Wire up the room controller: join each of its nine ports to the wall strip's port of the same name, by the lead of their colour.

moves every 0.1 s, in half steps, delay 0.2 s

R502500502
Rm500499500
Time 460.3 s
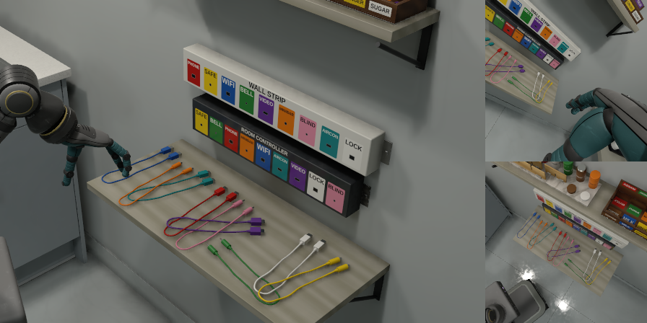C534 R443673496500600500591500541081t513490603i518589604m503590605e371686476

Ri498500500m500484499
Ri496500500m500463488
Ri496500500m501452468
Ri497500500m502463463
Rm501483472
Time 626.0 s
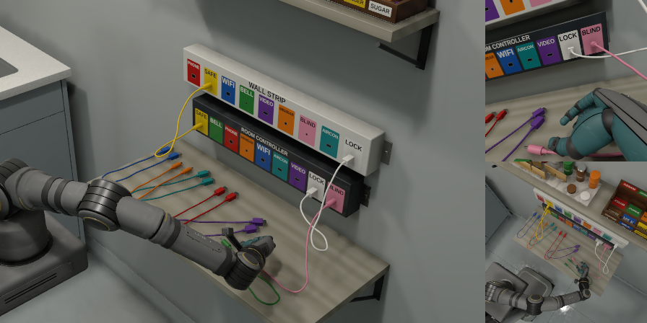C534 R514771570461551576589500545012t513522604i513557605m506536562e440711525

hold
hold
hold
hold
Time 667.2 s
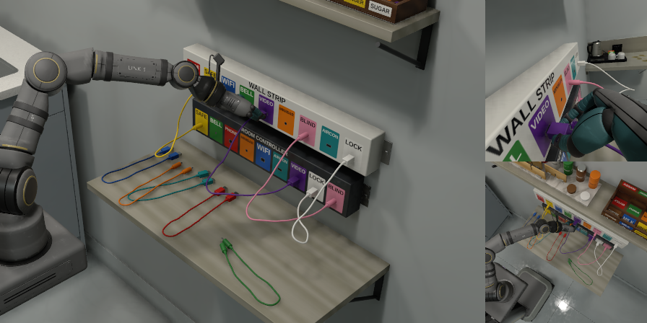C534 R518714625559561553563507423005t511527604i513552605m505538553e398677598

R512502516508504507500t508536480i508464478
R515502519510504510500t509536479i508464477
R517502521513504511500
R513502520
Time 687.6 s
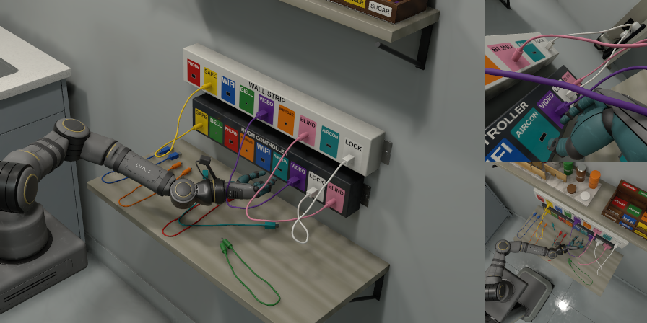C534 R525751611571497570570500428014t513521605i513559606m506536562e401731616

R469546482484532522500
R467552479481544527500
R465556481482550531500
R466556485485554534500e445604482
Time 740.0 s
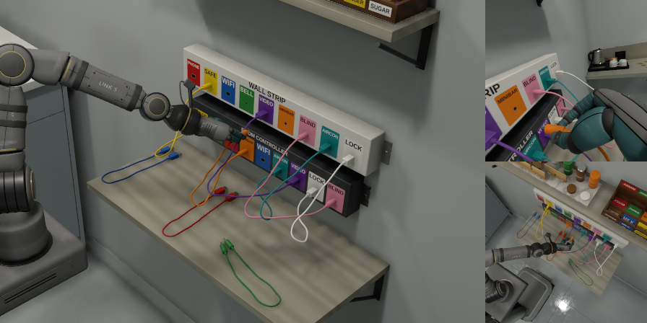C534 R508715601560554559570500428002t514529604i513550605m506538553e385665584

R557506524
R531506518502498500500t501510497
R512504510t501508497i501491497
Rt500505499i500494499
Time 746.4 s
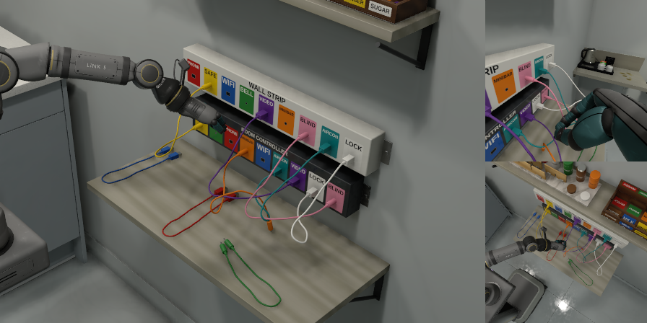C534 R496710599544579543570500429000t512535604i515544606m505536557e380665577

Ri500498499
hold
hold
hold
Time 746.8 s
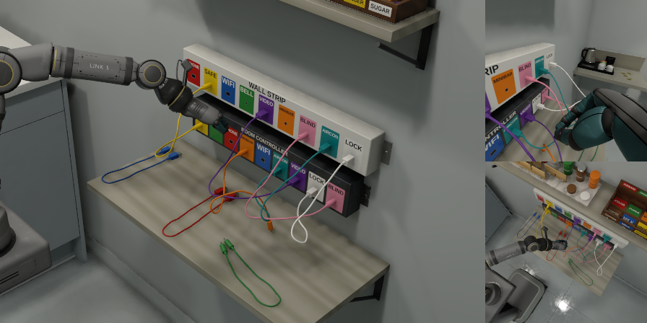C534 R496710599544579543570500429000t512535603i515544605m505536557e380665577

Rt501497501i499506501
Rt500481503i498522503m500500501
Rt499471503i498534501m500500503
Rt501463500i499532499m500500502
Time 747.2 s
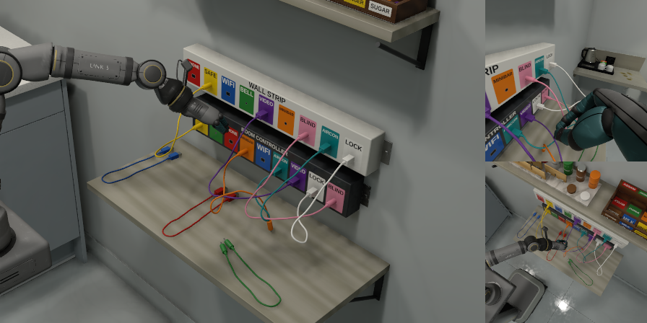C534 R496710599544579543570500429000t512534604i514547606m505536557e380665577

Rt501471498i500522497m500500502
Rt501480496i500515496m500500503
Rt500489497
Rt500495499
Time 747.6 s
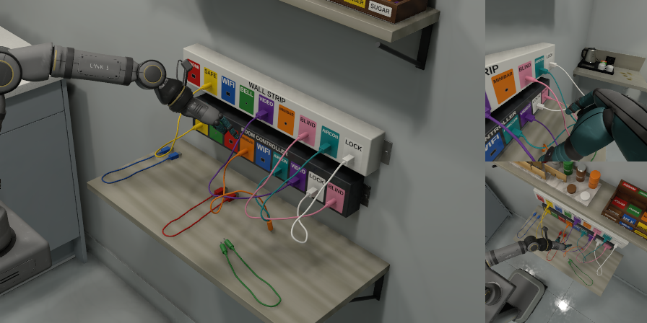C534 R496710599544579543570500429050t513497605i513582606m505536560e380665577

Rt500501500i500500501
R502502498t500507501i500490498
R505508495498500502500t500511498i500483490
R508516492495500505500t500512494
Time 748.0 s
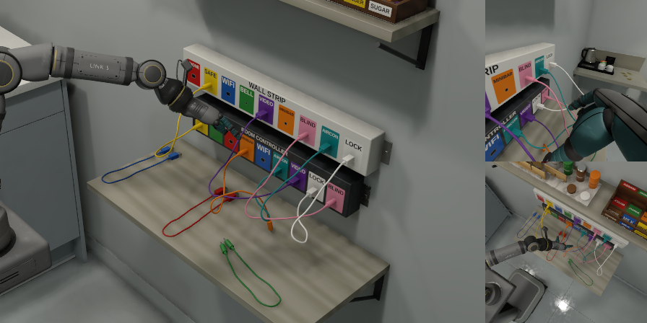C534 R496710599544579543570500429060t513490603i513589604m505536562e380665577

R512524489493500508500i500490489
R513530487493500508500t501504494i501490495
R515536484492500508500t497497492i501489498
R515538484492500508500i501490499
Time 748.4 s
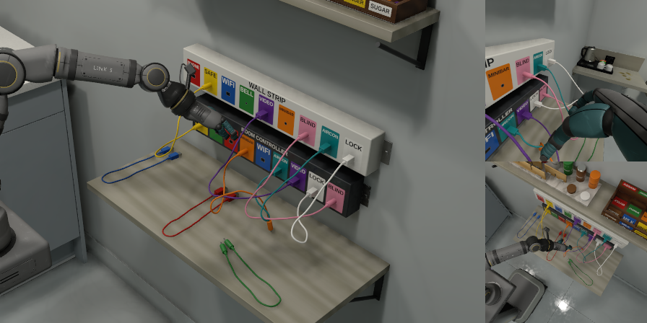C534 R498713598541581541570500429031t517510604i513569593m505536562e382666578

R513540487492500508500t499499488i501495500
R513540487492500508500t499506492i500496500
R514540489492500508500t500511495i500498500
R512540489493500508500t500510497
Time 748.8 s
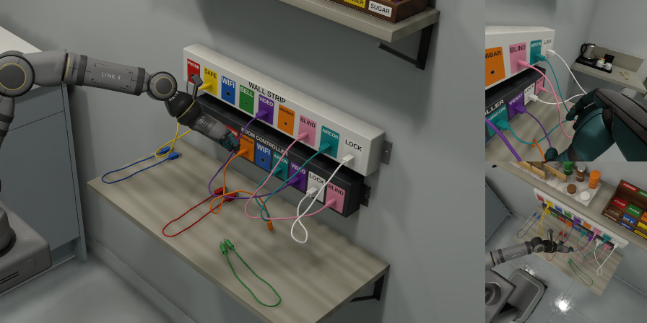C534 R500720595537585537570500429028t513507595i514559592m505536562e386668579

R512542491493500508500t501506499
R511544493493500508500
R511542495493500508500t501502500
R509542496495500505500t500503500
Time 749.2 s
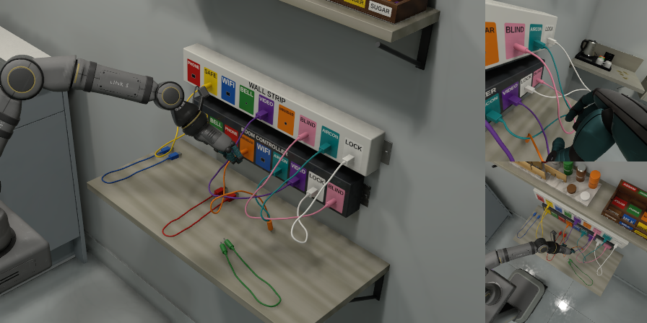C534 R502728593533588533570500429017t514518591i514557592m505536562e390671581

R508540498495500505500
R506534499t500503499i501495498m500500499
R504526501497500503500t500502500i500499500m500501500
R502516502t500503499i500496499m500500499
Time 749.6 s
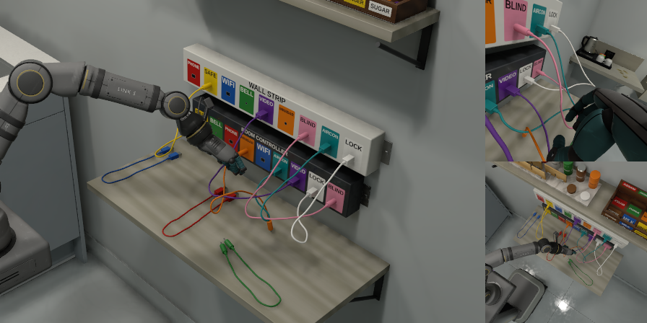C534 R503735592530591530570500429014t514520591i514557592m505536562e394674583

Rt500501500i499502501m500500501
Ri500502500
Rt500499500
hold
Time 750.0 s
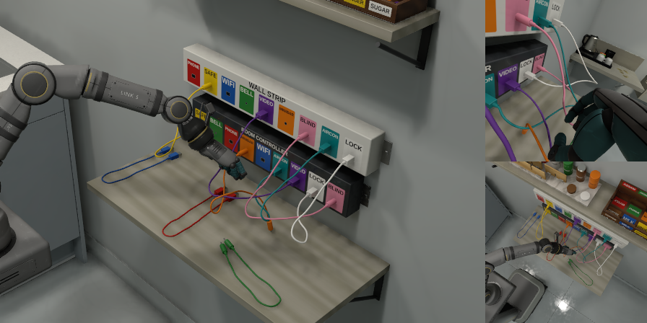C534 R504738593529591529570500429010t514523590i514555591m505536562e395676584

hold
R500500500
R503506503498500500500
R508514507494500499500
R513524511489500498500
R516534515487500499500
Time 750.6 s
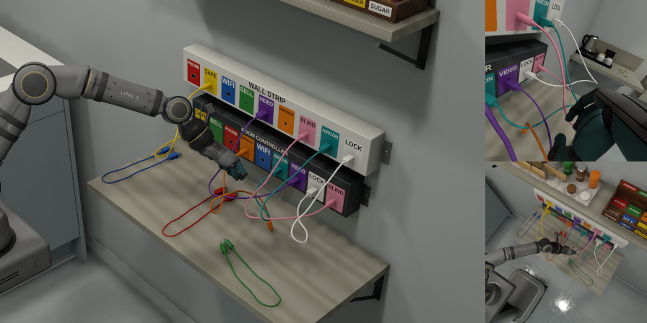C534 R504739593529591528570499429012t514522590i514557591m505536563e395676585

R518542518485500497500
R521548520485500497500
R521550520485500497500
R518552518487500497500
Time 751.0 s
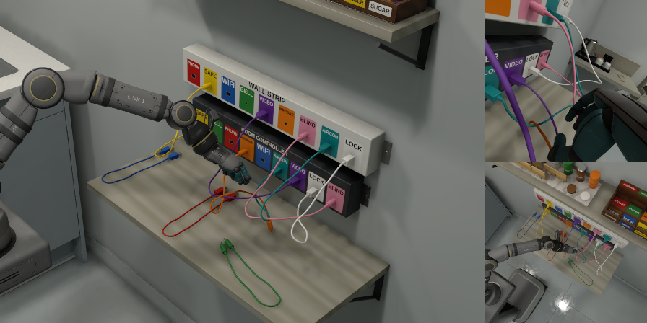C534 R507745595530593520570493429012t514522590i514557591m505536563e398681589

R515550513489502498500
R510548510491502498500
R508538507
R505528503
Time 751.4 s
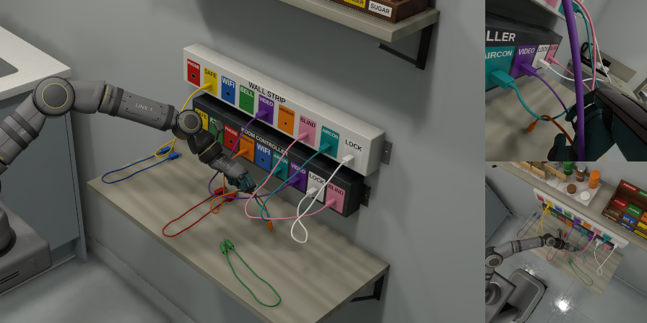C534 R510754598531594513570486429012t514522590i514557591m505536563e401690594

R502516502
R500506500
hold
hold
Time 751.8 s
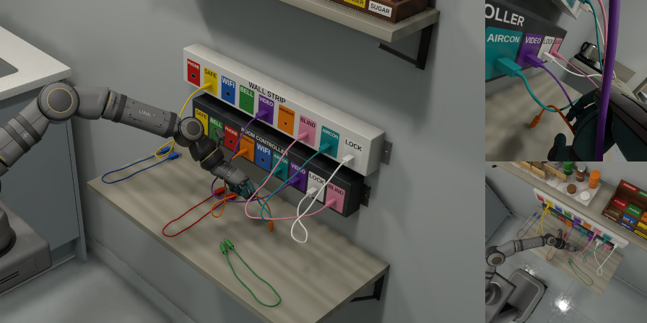C534 R511759599532594511569485429012t514522590i514557591m505536563e403694596

hold
R502500498497488505500
R503500497493478508500
R503500495492470510500
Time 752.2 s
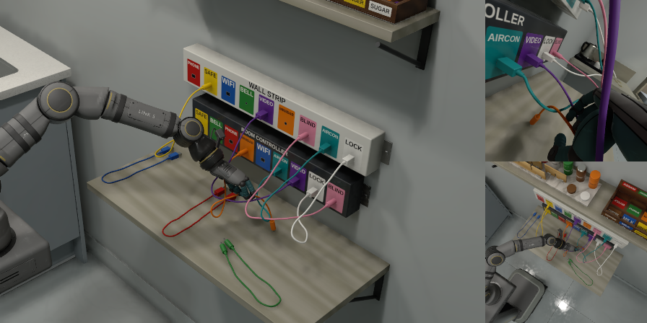C534 R511759599532594511570485430012t514522590i514557591m505536563e402694596

R503500495490468512500
R503502495490468512500
R503502497490468510500
R503500497490466510500
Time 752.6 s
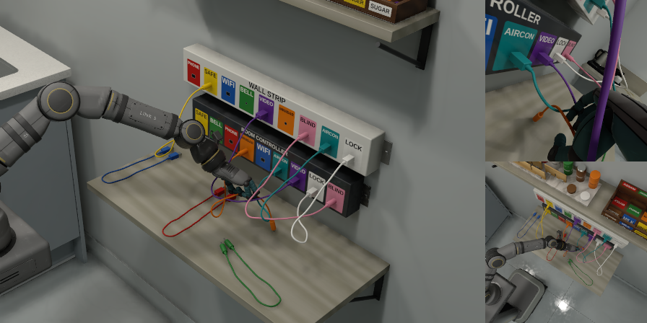C534 R511759598524597511582486444012t514522590i514557591m505536563e404691593

R503500497490468508500
R502500498493478506500
hold
hold
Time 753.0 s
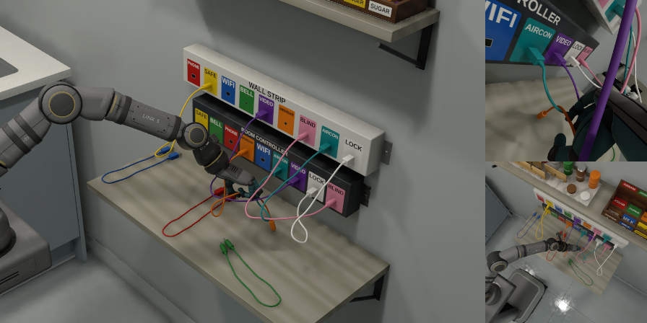C534 R511760598516598509592489462012t514522590i514557591m505536563e407689587

hold
Rt500502500i500498500
Rt500504500i500495500
hold
R500500500500500502500t501503500i501495500
Rt501502500i501495500
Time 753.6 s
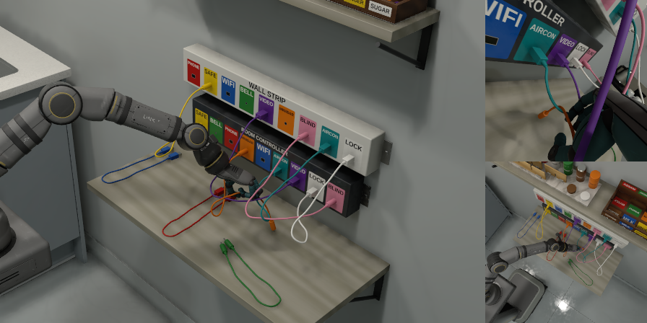C534 R511760598515598508593489464010t514523590i514555591m505536563e407688586

Ri500495500
Rt500502500i500495500
Rt500502500i501495500
Rt500503500i501495500
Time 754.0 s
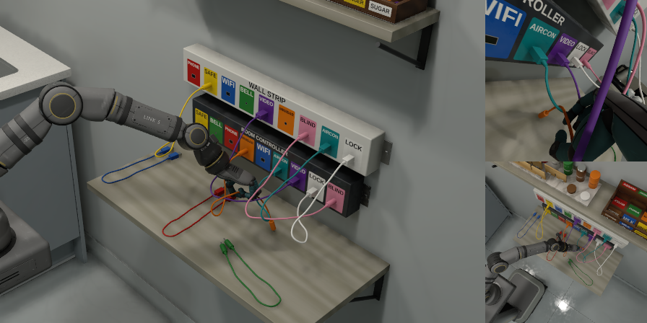C534 R511760598514599509593490464004t515527590i515550592m505536563e407688585

Rt500504500i501495499
Rt500504500i501495499
Rt499504500i500495499
Rt500504500i500496499
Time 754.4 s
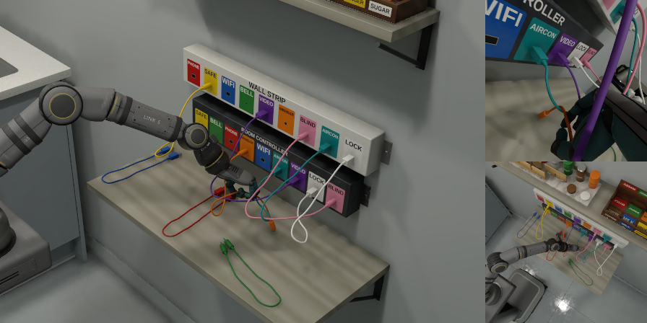C534 R511760598514599509593490464000t515530590i516544592m505536563e407688585

Rt500504500
Rt500505500
Rt500505499
Rt500506499
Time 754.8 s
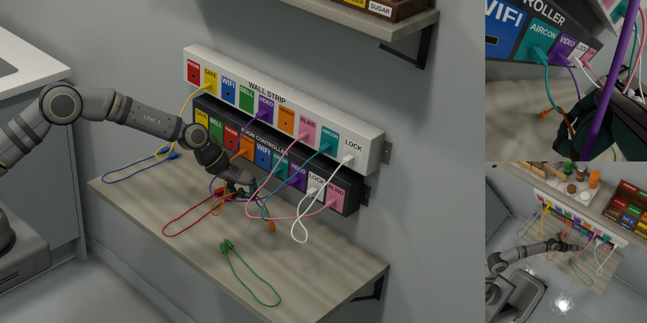C534 R511760598514599509593490464000t514532591i516541592m505536563e407688585

Rt501506498
Rt501507499
Rt501502498i501498498
Rt502508495i502493495m500500498
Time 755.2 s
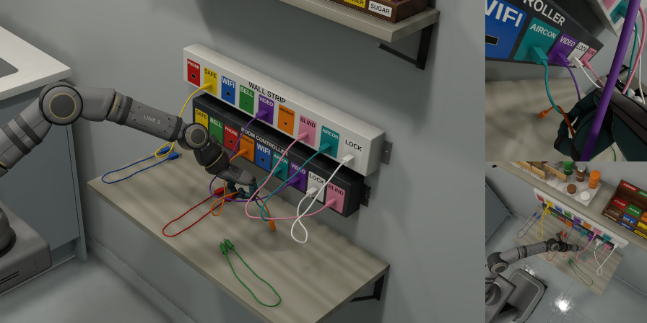C534 R511760598514599509593490464000t514534592i516542592m505536563e407688585

Rt503513490i503487490m500500497
Rt503517488i504484488
Rm500500497
Rm500500497
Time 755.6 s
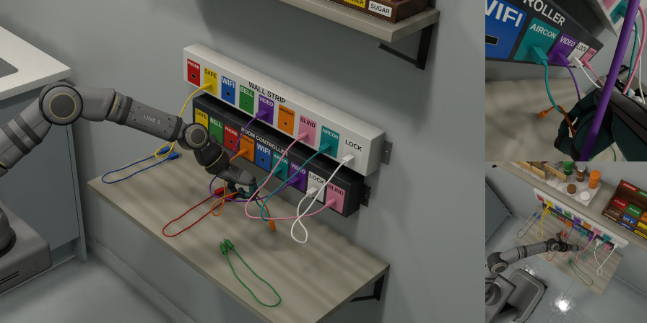C534 R511760598514599509593490464000t514535591i516543592m505536561e407688585

hold
Rm500500497
hold
Rm500500497
hold
R502498500m500500498
R502486498504502501500m500501498
R501472496511502502500
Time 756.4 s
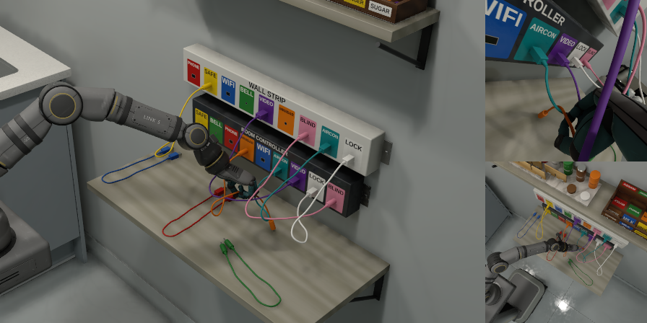C534 R511760598514599509593490464000t514535591i516542592m505537555e407688585

R499460494513504501500
R499456494513504501500
R499456496513504501500
R501456496515504503500
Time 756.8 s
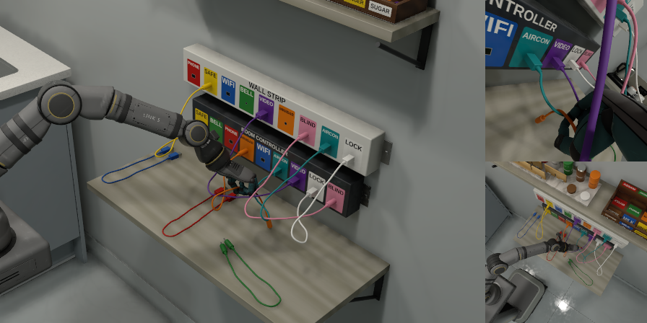C534 R511756597514598513592492463000t514535591i516542592m505538553e407686583

R501456494515504503500
R501458494515504503500
R499458494513504501500
R499460494513504501500
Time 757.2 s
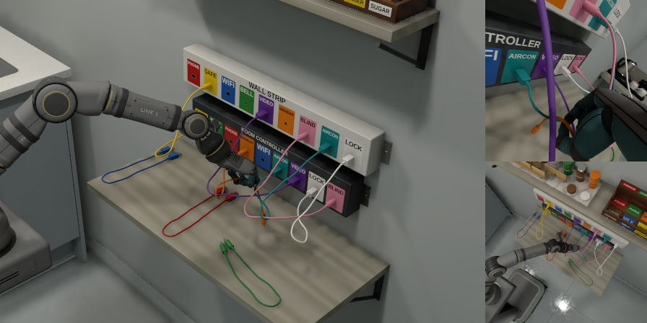C534 R511748597513597521591496460000t514535591i516542592m505538553e406682579

R500472498
R500486500504502501500
hold
hold
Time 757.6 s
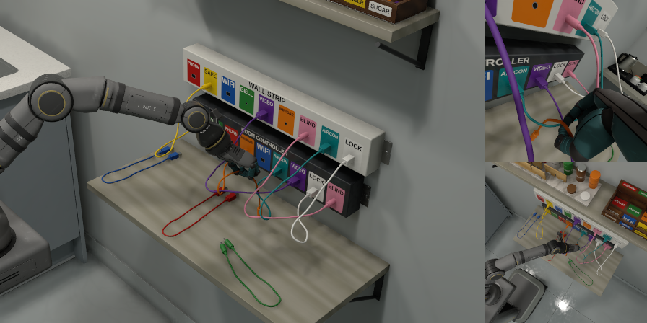C534 R511742596513595528591500458000t514535591i516542592m505538553e405680576

hold
R502490498502500500500
R500478498
R500462498503502497500
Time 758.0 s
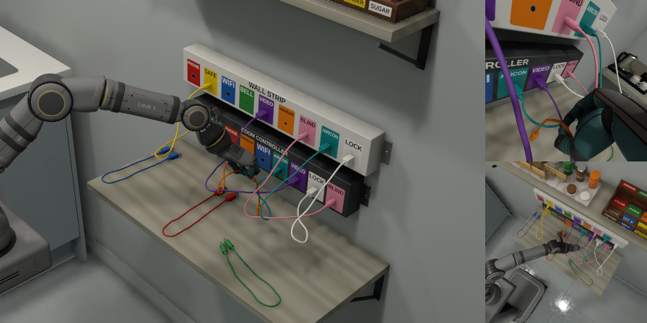C534 R511741596513595528590501457000t514535591i516542592m505538553e405680576

R498450498503504497500
R495438497505504497500
R493432495507504496500
R488430492507504496500
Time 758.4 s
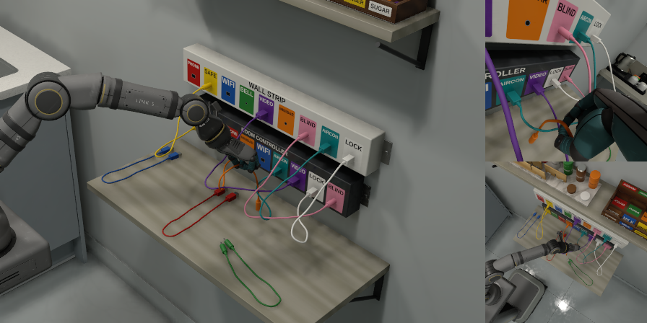C534 R511736596514595530590500456000t514535591i516542592m505538553e404678575

R486430491509504496500
R481430488509506494500
R477432487509506494500
R474438485509506494500
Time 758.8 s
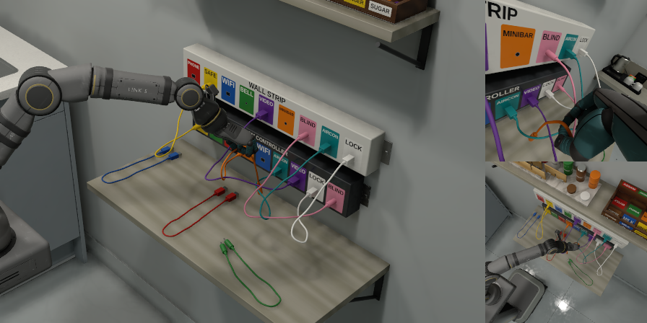C534 R509723595517593533589500454000t514535591i516542592m505538553e400674573

R472446486509506496500
R476460485509504496500
R481472490507504496500
R490484492
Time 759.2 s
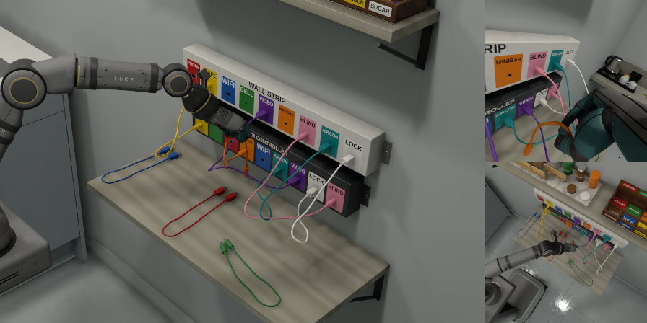C534 R505712593522590538587500451000t514535591i516542592m505538553e394668570

R495494497
hold
R500500500
hold
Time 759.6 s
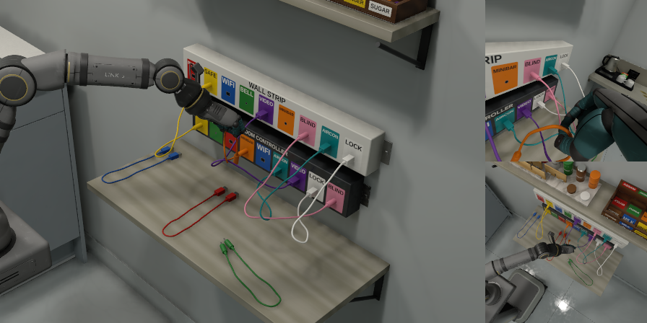C534 R502709591524588541586500449000t514535591i516542592m505538553e390666568

hold
hold
hold
hold
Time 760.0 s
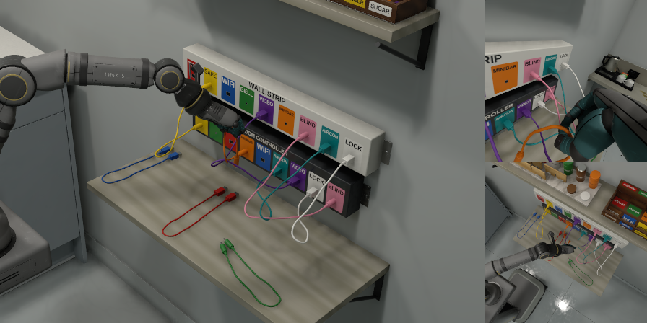C534 R502709591524588541586500449000t514535591i516542592m505538553e390666568

hold
hold
hold
hold
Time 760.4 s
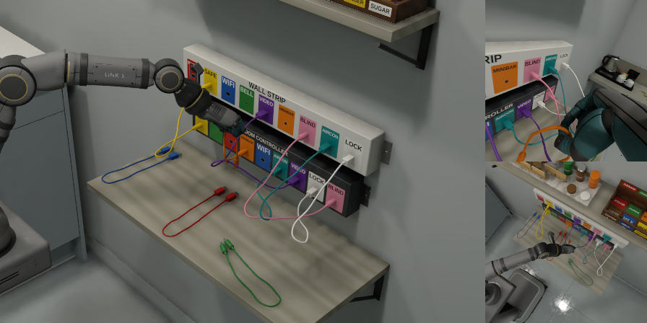C534 R502709591524588541586500449000t514535591i516542592m505538553e390666568

hold
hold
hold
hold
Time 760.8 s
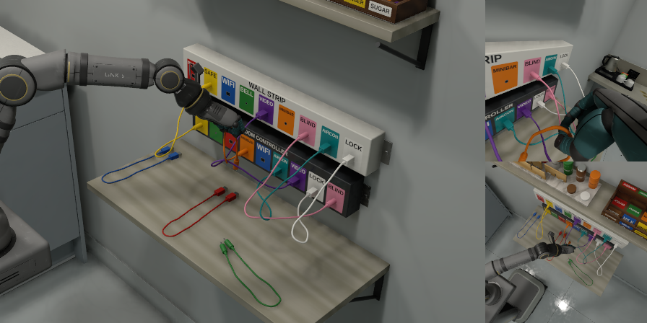C534 R502709591524588541586500449000t514535591i516542592m505538553e390666568

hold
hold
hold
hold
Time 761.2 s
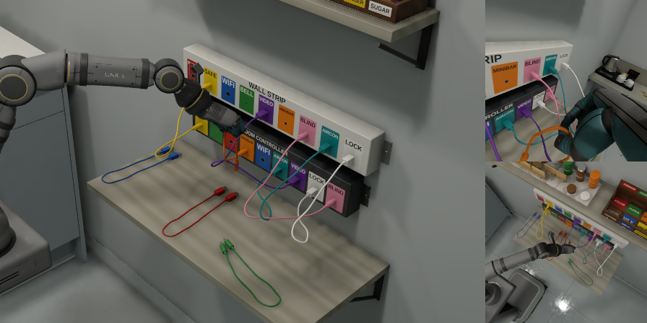C534 R502709591524588541586500449000t514535591i516542592m505538553e390666568

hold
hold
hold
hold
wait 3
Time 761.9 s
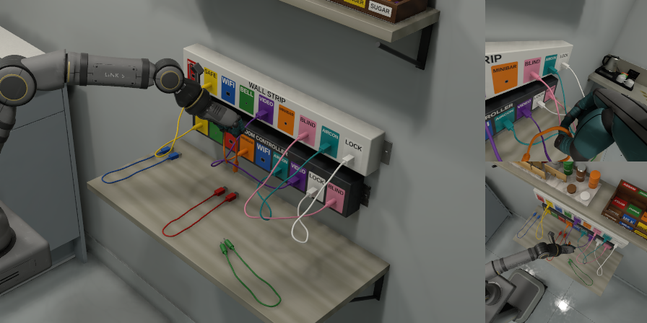C534 R502709591524588541586500449000t514535591i516542592m505538553e390666568

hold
R492492502
R480486504502498500500
R463478510505498497500
R449476518507496496500
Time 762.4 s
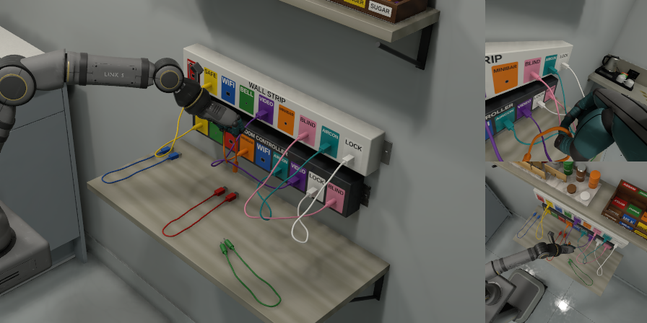C534 R502708592524588541586500449000t514535591i516542592m505538553e390666568

R436478526507494496500
R432486534505492497500
R431500542505488497500
R435512547504486499500
